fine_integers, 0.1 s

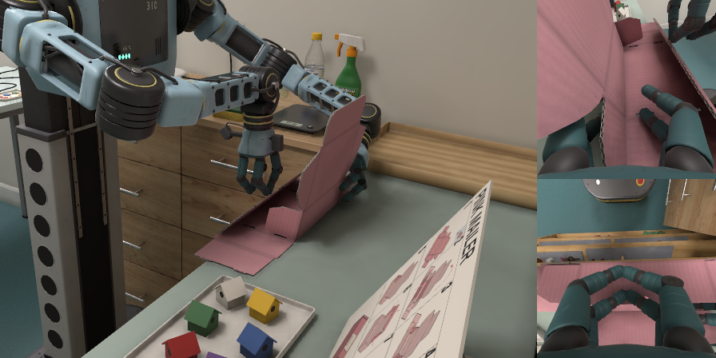R 397 41 848, 8 -1 -100, 2 100 -1, 0, tips 19 -9 127, 19 2 123, -19 5 124, -19 -6 124. L 512 166 834, 4 -87 -48, -99 3 -14, 37, tips 19 27 131, 19 -26 131, -19 -27 131, -19 27 131. Base. Camera 903 -867 1313, -44 81 -39, 87 49 5
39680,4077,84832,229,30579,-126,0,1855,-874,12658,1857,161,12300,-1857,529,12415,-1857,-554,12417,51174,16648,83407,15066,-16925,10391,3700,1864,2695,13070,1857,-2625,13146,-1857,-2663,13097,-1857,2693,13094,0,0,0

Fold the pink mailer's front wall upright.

35981,1902,85518,229,28750,-42,972,1855,-1774,13058,1857,1461,12900,-1857,1629,12915,-1857,-1654,12917,51045,16715,82327,15079,-17107,10414,2186,1817,2780,13138,1857,-2142,12946,-1857,-2646,13064,-1857,3826,13263,-12,20,1
